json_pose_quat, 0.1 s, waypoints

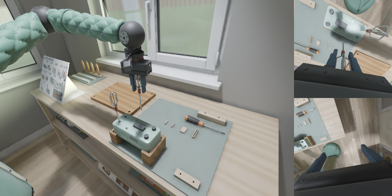R 564 -478 487, 0 0 -100, 0 -100 0, 110. L 614 56 264, 1 -1 -100, -29 96 -1, 34. Base. Camera 263 -335 553, 60 59 -54, 67 -74 -7
{"right": {"position": [0.564, -0.478, 0.487], "rotation": [0.001, -1.000, 0.000, 0.001], "gripper": 0.110}, "left": {"position": [0.614, 0.056, 0.264], "rotation": [0.003, -0.148, 0.989, -0.004], "gripper": 0.034}, "base": [0.000, 0.000, 0.000]}

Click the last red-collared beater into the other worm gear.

{"right": {"rotation": [0.000, -1.000, 0.000, 0.000]}, "left": {"position": [0.589, 0.072, 0.270], "rotation": [0.000, -0.105, 0.994, -0.002], "gripper": 0.024}}
